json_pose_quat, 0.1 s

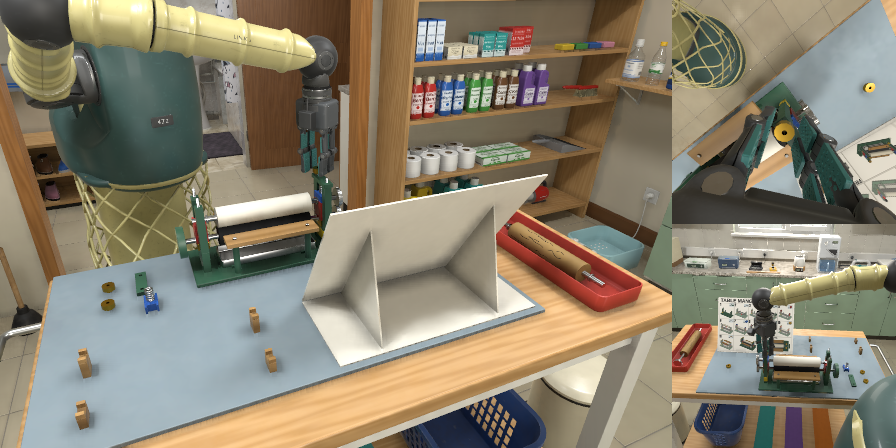R 670 172 1067, -1 0 -100, 94 33 -1, 33. Base. Camera 1475 -445 1439, -68 57 -46, 64 77 0
{"arm": {"position": [0.670, 0.172, 1.067], "rotation": [0.002, -0.578, -0.816, 0.003], "gripper": 0.033}, "base": [0.000, 0.000, 0.000]}

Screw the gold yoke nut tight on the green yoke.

{"arm": {"position": [0.669, 0.172, 1.067], "rotation": [0.004, -0.377, -0.926, 0.006]}}
